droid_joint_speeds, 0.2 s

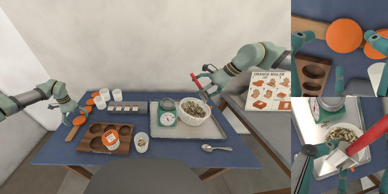R joints 125 59 -120 97 -83 74 -126, 539 -295 1049, 27 37 -89, 73 -69 -6, 88, tips 0 -11 147, 67 40 145, -53 42 145. L joints 87 61 -98 80 -118 95 33, 516 460 844, -1 -1 -100, 74 67 -1, 96, tips 0 57 147, 48 -28 147, -49 -28 146. Torso joints 324. Base. Head 0 40. Camera 112 6 1368, 76 0 -65, 0 -100 0

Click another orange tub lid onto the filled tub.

[0.00, 0.03, 0.00, 0.00, 0.00, 0.01, -0.03, 0.48, 0.000, 0.000, 0.000, 0.000, 0.000, 0.000, 0.000, 0.000, 0.000, 0.01, 0.00, 0.00, 0.04, -0.02, 0.01, 0.03, 0.32, 0.000, 0.000, 0.000, 0.000, 0.000, 0.000, 0.000, 0.000, 0.000, 0.000, 0.013, 0.084, -0.11, 0.00, 0.00]
